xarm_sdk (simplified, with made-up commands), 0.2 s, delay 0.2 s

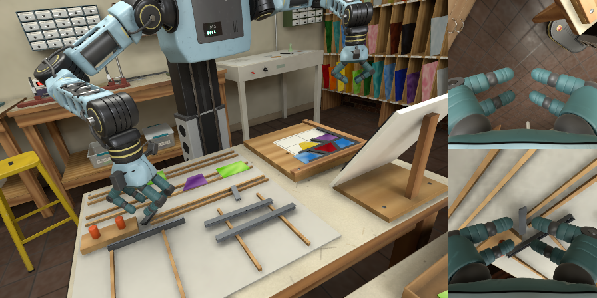R 358 -456 882, 0 0 -100, 82 57 0, 21, tips 19 -19 109, 19 19 109, -19 19 109, -19 -19 109. L 397 331 980, 0 0 -100, -86 -51 0, 20, tips 19 18 109, 19 -18 109, -19 -18 109, -19 18 109. Base. Camera 818 -554 1211, -74 52 -43, 62 77 -13
right.set_servo_cartesian([357.9, -456.1, 881.7, 179.8, 0.1, 124.5])
right.set_gripper_position(162)
right.move_thumb(18.6, -18.7, 108.9)
right.move_index(18.6, 18.8, 109.2)
right.move_middle(-18.6, 19.0, 109.3)
right.move_ring(-18.6, -19.0, 109.2)
left.set_servo_cartesian([396.7, 330.9, 979.7, 179.9, -0.1, -59.5])
left.set_gripper_position(150)
left.move_thumb(18.5, 18.1, 108.8)
left.move_index(18.6, -17.9, 109.0)
left.move_middle(-18.6, -17.7, 108.8)
left.move_ring(-18.6, 17.5, 108.7)
base.move(0.0, 0.0, 0.0)

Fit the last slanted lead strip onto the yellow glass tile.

right.set_servo_cartesian([358.2, -451.3, 859.4, 179.8, 0.0, 124.0])
right.set_gripper_position(130)
right.move_thumb(18.6, -16.4, 108.8)
right.move_index(18.6, 15.0, 108.0)
right.move_middle(-18.6, 15.2, 108.1)
right.move_ring(-18.6, -15.2, 108.0)
left.set_servo_cartesian([396.6, 331.1, 979.6, 179.8, -0.2, -59.5])
left.set_gripper_position(151)
left.move_thumb(18.5, 18.0, 108.8)
left.move_index(18.6, -18.0, 108.9)
left.move_middle(-18.6, -17.7, 108.7)
left.move_ring(-18.6, 17.6, 108.6)
